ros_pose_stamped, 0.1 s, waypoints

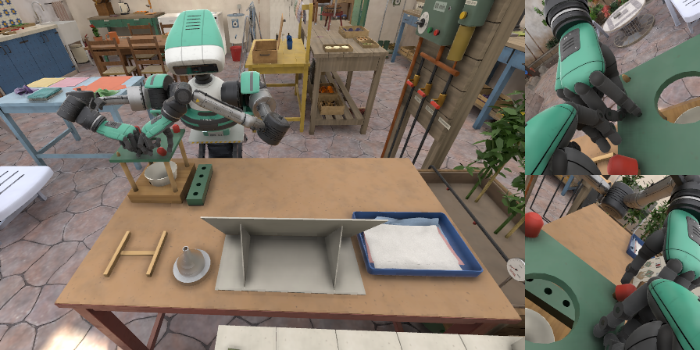R 455 -173 227, 0 20 -98, 0 98 20, 0, tips 14 46 118, 28 52 126, 3 45 123, -10 41 60, -22 40 55. L 467 -93 242, 3 -9 -100, -31 95 -9, 44, tips 15 -17 124, 24 -76 125, 6 -76 125, -10 -41 66, -22 -39 59. Base. Camera 1163 283 696, -77 -3 -63, -2 100 -3
right_pose: {position: {x: 0.4550, y: -0.1726, z: 0.2274}, orientation: {x: 0.001, y: 0.995, z: 0.101, w: 0.001}}
right_gripper: {position: 0.0000}
right_thumb: {thumb_x: 0.0144, thumb_y: 0.0457, thumb_z: 0.1181}
right_index: {index_x: 0.0278, index_y: 0.0518, index_z: 0.1262}
right_middle: {middle_x: 0.0031, middle_y: 0.0447, middle_z: 0.1235}
right_ring: {ring_x: -0.0098, ring_y: 0.0415, ring_z: 0.0602}
right_little: {little_x: -0.0217, little_y: 0.0402, little_z: 0.0550}
left_pose: {position: {x: 0.4668, y: -0.0930, z: 0.2416}, orientation: {x: -0.156, y: 0.987, z: -0.045, w: 0.006}}
left_gripper: {position: 0.0443}
left_thumb: {thumb_x: 0.0153, thumb_y: -0.0169, thumb_z: 0.1245}
left_index: {index_x: 0.0240, index_y: -0.0762, index_z: 0.1252}
left_middle: {middle_x: 0.0061, middle_y: -0.0761, middle_z: 0.1249}
left_ring: {ring_x: -0.0098, ring_y: -0.0405, ring_z: 0.0655}
left_little: {little_x: -0.0216, little_y: -0.0392, little_z: 0.0594}
base: {forward: 0.0000, left: 0.0000, turn_left: 0.000}

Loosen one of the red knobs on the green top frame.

right_pose: {position: {x: 0.4539, y: -0.1732, z: 0.2372}, orientation: {x: 0.002, y: 0.995, z: 0.099, w: -0.003}}
right_thumb: {thumb_x: 0.0104, thumb_y: 0.0402, thumb_z: 0.1189}
right_index: {index_x: 0.0268, index_y: 0.0518, index_z: 0.1262}
right_middle: {middle_x: 0.0008, middle_y: 0.0529, middle_z: 0.1285}
right_ring: {ring_x: -0.0099, ring_y: 0.0414, ring_z: 0.0596}
right_little: {little_x: -0.0212, little_y: 0.0402, little_z: 0.0547}
left_pose: {position: {x: 0.4673, y: -0.0931, z: 0.2411}, orientation: {x: -0.152, y: 0.987, z: -0.047, w: 0.005}}
left_gripper: {position: 0.0444}
left_thumb: {thumb_x: 0.0151, thumb_y: -0.0161, thumb_z: 0.1243}
left_index: {index_x: 0.0237, index_y: -0.0762, index_z: 0.1251}
left_middle: {middle_x: 0.0061, middle_y: -0.0762, middle_z: 0.1249}
left_ring: {ring_x: -0.0099, ring_y: -0.0406, ring_z: 0.0653}
left_little: {little_x: -0.0210, little_y: -0.0395, little_z: 0.0586}
base: {forward: -0.0006, left: 0.0000, turn_left: 0.000}
